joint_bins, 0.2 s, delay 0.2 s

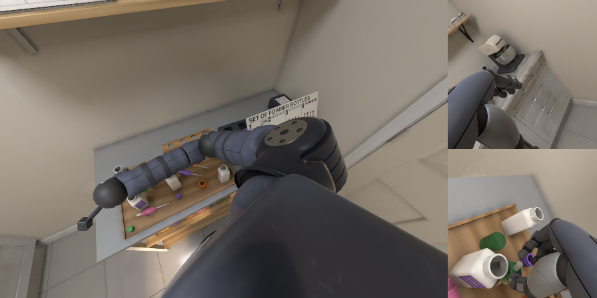R joints 47 14 -73 100 10 -99 65, 503 -16 132, 0 -21 -98, 100 1 0, 12, tips 15 28 124, 15 68 125, 6 43 74, -10 40 67, -22 39 59. L joints 46 110 -47 141 43 -56 79, 429 420 385, 32 11 -94, -88 -32 -34, 96, tips 15 12 123, 21 -106 124, 4 -106 125, -13 -107 122, -28 -104 102. Torso joints 853. Base. Head -54 55. Camera 93 -58 703, 34 -46 -82, -81 -59 0

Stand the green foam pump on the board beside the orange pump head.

128 128 128 128 128 128 128 10 128 130 128 128 126 128 128 128 128 128 128 128 128 128 128 128 128 128 128 128 128 128 255 128 128 128 128 128 128 128 128 128 128 128 128 128 128 128 128 128 128 128 128 128
